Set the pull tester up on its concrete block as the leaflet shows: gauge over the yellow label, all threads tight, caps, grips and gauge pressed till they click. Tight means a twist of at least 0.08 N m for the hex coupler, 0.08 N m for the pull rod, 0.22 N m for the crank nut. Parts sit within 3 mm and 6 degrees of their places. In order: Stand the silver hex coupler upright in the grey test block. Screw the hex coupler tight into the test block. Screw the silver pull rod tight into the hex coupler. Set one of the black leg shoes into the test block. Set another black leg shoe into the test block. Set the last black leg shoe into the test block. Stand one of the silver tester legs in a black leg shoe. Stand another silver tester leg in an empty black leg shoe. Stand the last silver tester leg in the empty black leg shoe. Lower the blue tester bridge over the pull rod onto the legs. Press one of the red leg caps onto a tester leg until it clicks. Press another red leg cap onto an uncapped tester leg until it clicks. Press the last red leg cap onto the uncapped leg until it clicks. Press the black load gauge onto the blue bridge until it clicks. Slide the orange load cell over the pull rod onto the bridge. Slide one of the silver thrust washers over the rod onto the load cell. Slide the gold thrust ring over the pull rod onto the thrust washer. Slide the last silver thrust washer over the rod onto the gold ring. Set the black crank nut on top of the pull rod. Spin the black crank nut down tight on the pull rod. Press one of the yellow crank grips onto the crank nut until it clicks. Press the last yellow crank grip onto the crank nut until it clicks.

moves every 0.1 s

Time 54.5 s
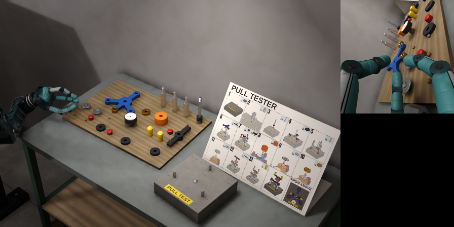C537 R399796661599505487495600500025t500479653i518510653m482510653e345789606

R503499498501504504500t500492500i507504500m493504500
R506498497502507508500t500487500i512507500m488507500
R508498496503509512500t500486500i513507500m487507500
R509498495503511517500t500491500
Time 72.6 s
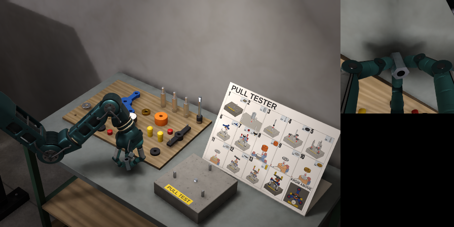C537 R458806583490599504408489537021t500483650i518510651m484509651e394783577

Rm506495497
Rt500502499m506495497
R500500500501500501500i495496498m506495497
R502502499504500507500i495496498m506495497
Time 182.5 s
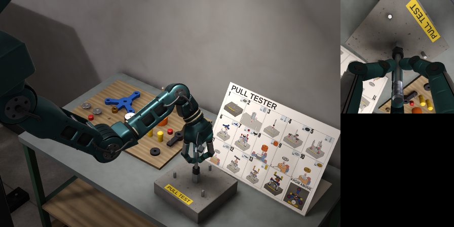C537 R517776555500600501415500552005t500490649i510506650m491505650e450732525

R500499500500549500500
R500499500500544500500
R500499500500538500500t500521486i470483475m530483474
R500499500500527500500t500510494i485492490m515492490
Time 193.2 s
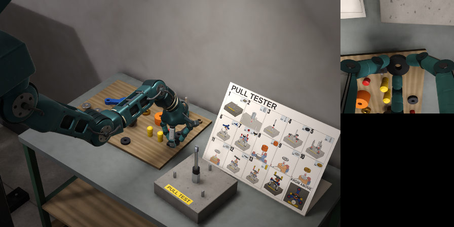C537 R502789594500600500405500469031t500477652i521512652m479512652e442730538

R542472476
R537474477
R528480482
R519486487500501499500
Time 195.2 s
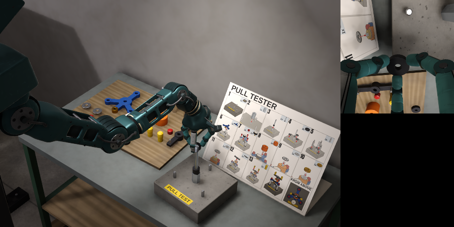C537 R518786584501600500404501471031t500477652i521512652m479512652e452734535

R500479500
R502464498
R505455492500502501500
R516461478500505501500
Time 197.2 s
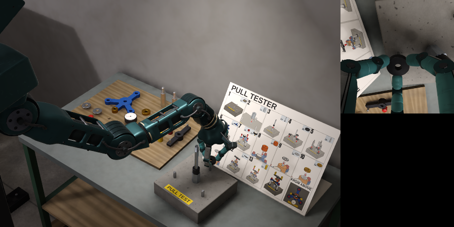C537 R530787567499600501401499484031t500477652i521512652m479512652e458733527

R500513500
R500512500500500500500
R499514500
R500515500
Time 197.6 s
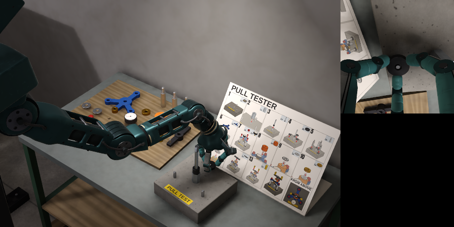C537 R530794567499600502401499484031t500477652i521512652m479512652e458733527

R500516500
R500510500
hold
R500501500
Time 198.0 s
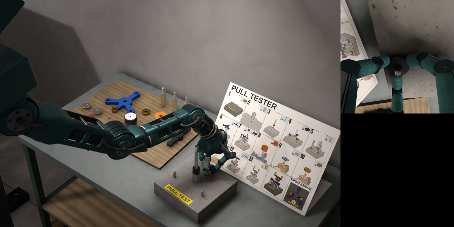C537 R530797567499600502401499484031t500478652i521512652m479512652e458733527

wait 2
Rt500509497i488493495m512494495
Rt500503499i496498499m504498499
Rt500499500i501500500m499500500
Rt500499500i501501500
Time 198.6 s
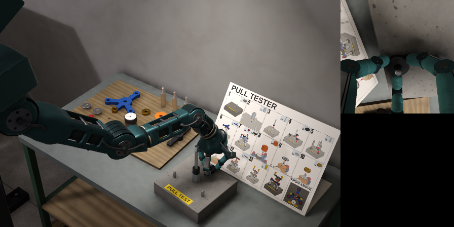C537 R530797567499600502401499484034t500476652i523513652m477513652e459733527

Rt500498500i502501500m499501500
Rt500498500i502501500m498501500
Rt500493500i505503500m496502500
Rt500492501i506504501m495503500
Rt500491501i507504501m496502500
Rt500493501i506503501m498501500
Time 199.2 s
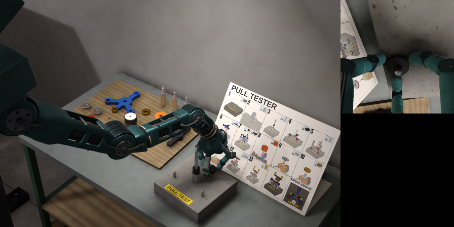C537 R530797567499600502401499484046t500469652i527515652m473516652e459733527

R500500500i505503501
R500493500
R500483500t500501499i499500500m502499499
R501470500t500508498i491495498m509495497
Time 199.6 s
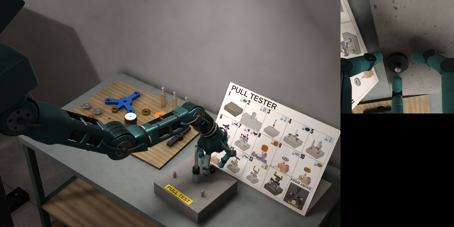C537 R530794567499600502401499484052t500465653i531518652m472516652e458733527

R500461500t500510497i487493496m511493496
R499452501t500506499i492496498m506496498
R496447504t500498501i502501501m496502501
R488450514499498501500t500492502i508505503m489506503
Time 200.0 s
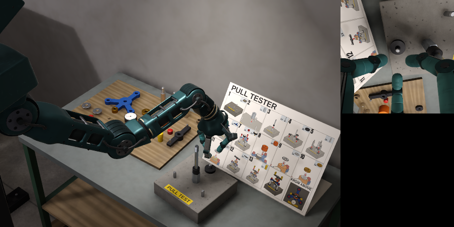C537 R530775568499600502401500484033t500473651i521512650m480511650e459732528

R479459526499497501500i508505503
R469475536499496500500i505503501
R463490541499495500500
R458499541499495500500
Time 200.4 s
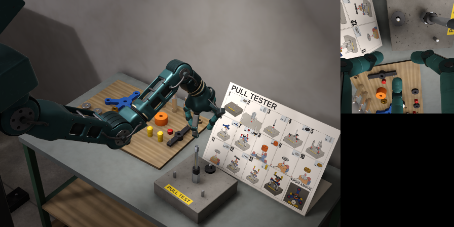C537 R518764581499600501402499478051t500466652i529517653m471517652e455730536

R457500539500495500500
R454500537500495500500
R454500535500494500500
R452501533500494500500
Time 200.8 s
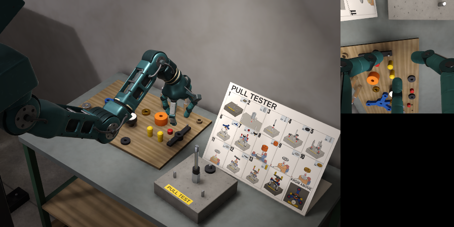C537 R499764597500600501404500471051t500466652i529517652m471517652e445732543

R450500532500495500500
R449500529499495500500
R448500527499495500500
R448502524500494500500
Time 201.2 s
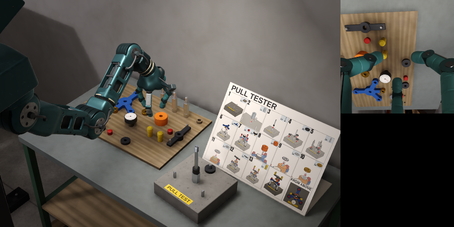C537 R478764609500600500407500464052t500466652i529517652m471517652e434733549

R448505522500494500500
R451516518500495500500
R457529514500496500500
R472543508500497500500
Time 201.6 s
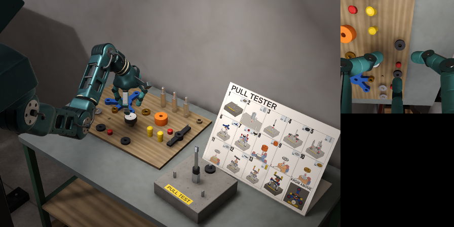C537 R457770617501600500410501457052t500466652i529517652m471517652e422736551

R485552504
R495554501
R499550500
R501539500
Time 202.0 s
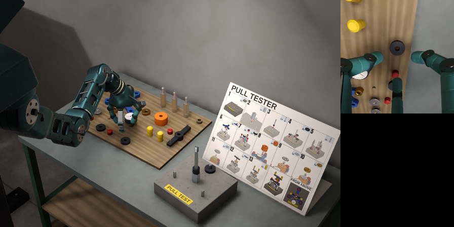C537 R453792618501600499410500455052t500466652i529517652m471517652e419741547

R501525500
R500513500
hold
hold
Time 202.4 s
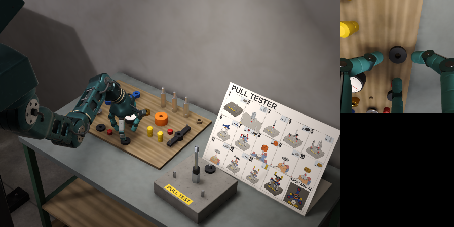C537 R453799618501600500410501456052t500466652i529517652m471517652e419741547

hold
hold
R500505500
R500511500500500501500
R500517499
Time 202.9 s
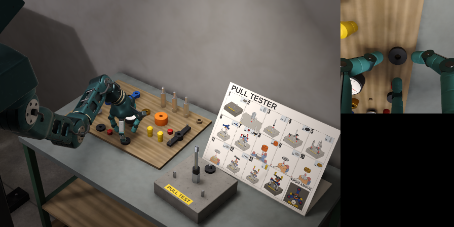C537 R453800618501600500410501455052t500466652i529517652m471517652e419741547

R500519499500499501500
R499518500
R499514500
R500507500
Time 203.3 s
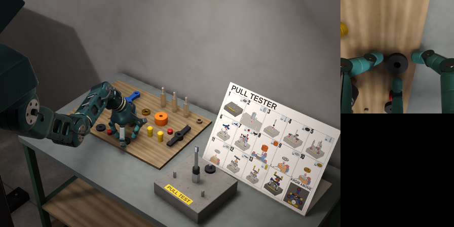C537 R453809618499600500411499455052t500466652i529517652m471517652e420740547

R500502500
hold
Rt500502500i498499500m502499500
Rt500504500i496498500m504498500
Rt500504500
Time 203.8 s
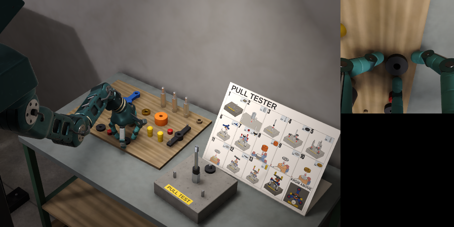C537 R453809618499600500411499455049t500468652i528516652m472516652e420740547

Rt500504500i496498500m504498500
Rt500504500i496498500m504498500
Rt500504500i496498500m504498500
Rt500504500i496498500m504498500
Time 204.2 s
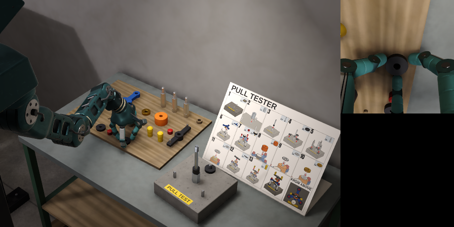C537 R453809618499600500411499455039t500472652i524514652m477514652e420740547

Rt500504500i496498500m504498500
Rt500502500i496498500m504498500
Rt500501500i499500500m501500500
Rt500505498i494496497m507496497
Rt500510496i488493494m513493494
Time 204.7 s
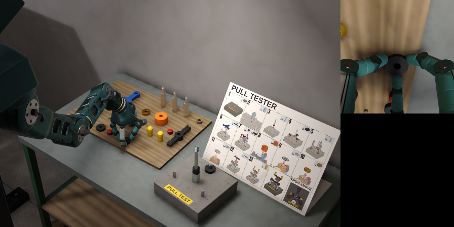C537 R453809618499600500411500455034t500474653i522513652m478512653e420740547

Rt500514495i484491492m517490492
Rt500513495m516491492
hold
hold
R501493500
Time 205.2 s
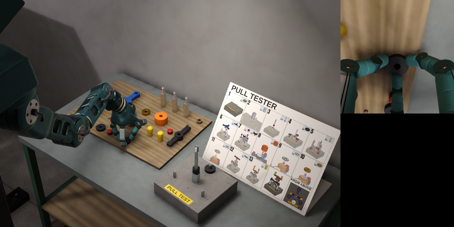C537 R453809618500600500411500455032t500475652i521512652m480512652e420740547

R503484498
R511478493501502500500
R520478485500503500500
R531481476500504500500
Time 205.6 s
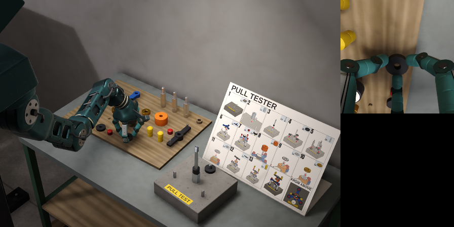C537 R456803616500600500410500456032t500475652i521512652m480512652e421743544

R538483469500505500500
R540485464500506500500
R539485463500506500500
R537485461499506500500
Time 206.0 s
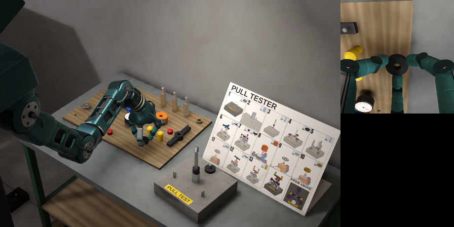C537 R474795601500600501407500464032t500475652i521512652m480512652e427747536

R534485459499506500500
R533484458500506500500
R531484456500506500500
R529484455499507500500
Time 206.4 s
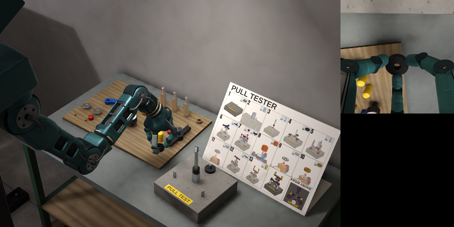C537 R488788583499600501404500472032t500475652i521512652m480512652e432750528

R527485454499507500500
R523485457499506500500
R519486460499505500500
R513489469500504500500
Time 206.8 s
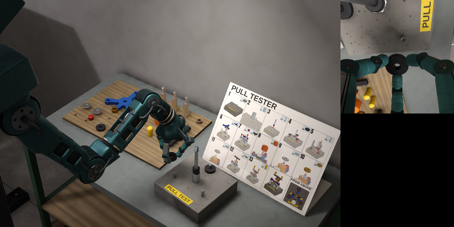C537 R498782565499600500402499481032t500475652i521512652m480512652e436751521

R509493478500503500500
R504496489
hold
R500500500
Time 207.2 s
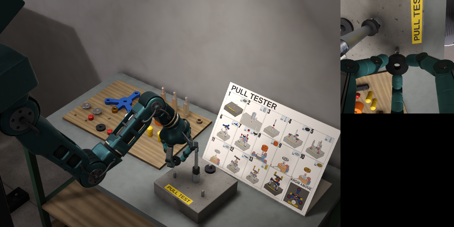C537 R500780559499600500401499484032t500475652i521512652m480512652e437752518

hold
R500501500
R500508500
R500516500501500500500
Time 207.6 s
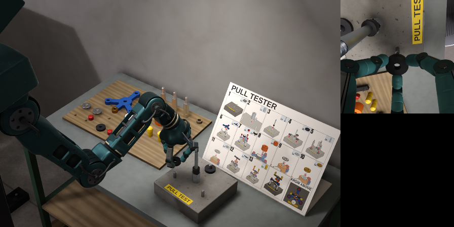C537 R500781559499600500401499484032t500475652i521512652m480512652e437752518

R499519500
R499518500502500500500
R500515500
R500513499
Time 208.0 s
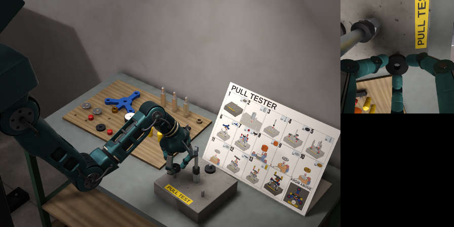C537 R500788559499600502401500484032t500475652i521512652m480512652e434754516

R499513499
R500514500
R500516501
R500516500
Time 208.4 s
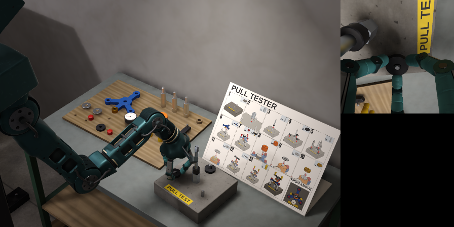C537 R500795559499600502401500484032t500476652i521512652m480512652e433754515

R500511500
hold
hold
Rt500509496i489493495m511493494
Rt500503499i496498499m504497499
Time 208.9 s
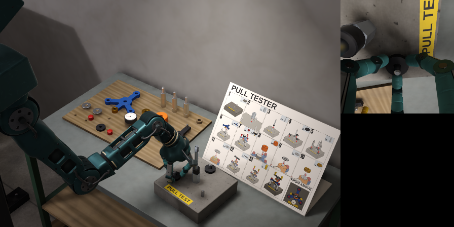C537 R500797559500600502401500484031t500476652i521512651m480512652e433755514

Rt500499500i501500500m499500500
Rt500499500i501501500
Rt500498500i502501500m499501500
Rt500498500i502501500m498501500
Rt500495500i505503500m495503500
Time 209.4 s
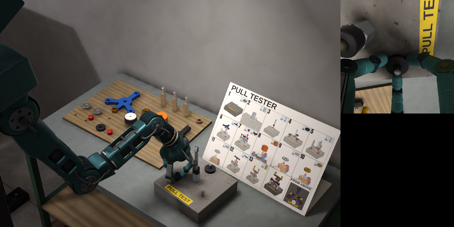C537 R500797559500600502401500484036t500473652i523513651m477513652e433755514

Rt500494500i506503501m494503500
Rt500493500i507504501m494503500
Rt500494501i506504502m495503500
R500500499t500497501m499501500
